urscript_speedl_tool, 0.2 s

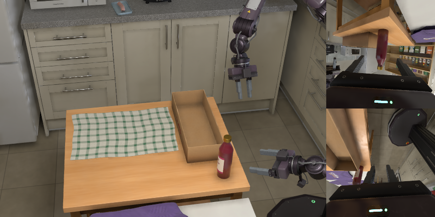R 337 1086 1506, 13 87 -48, 95 2 30, 32. L 342 1137 1170, -82 31 48, -50 0 -87, 95. Base. Camera 1265, 0 61 79, 100 0 0

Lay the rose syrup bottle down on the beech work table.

speedl(in_tool([-0.001, -0.002, 0.001, 0.00, 0.00, 0.00]), a=5) # right
rq_move(181) # right
speedl(in_tool([0.004, 0.003, 0.066, 0.00, -0.04, 0.02]), a=5) # left
rq_move(46) # left
set_base([0.000, 0.000, 0.00])
